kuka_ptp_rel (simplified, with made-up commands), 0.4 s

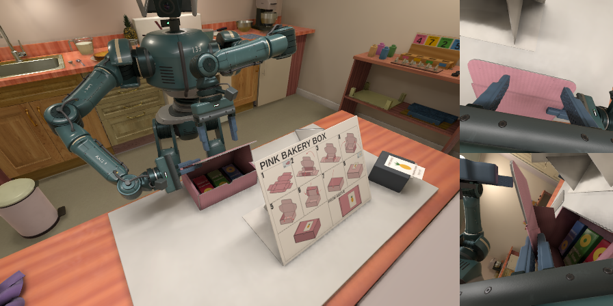R joints 73 37 -103 74 6 64 -69, 473 -36 960, -20 98 0, 64 13 -76, 6. L joints 108 17 -99 92 -93 85 89, 512 36 1057, 34 8 -94, 24 -97 0, 85. Torso joints 399. Base. Camera 1026 -99 1426, -75 24 -61, 31 95 -1

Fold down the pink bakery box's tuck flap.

R: GRIP(3.9)
L: PTP_REL {A1 -6.77, A2 -0.23, A3 -0.88, A4 -7.82, A5 2.27, A6 -2.73, A7 -7.70}
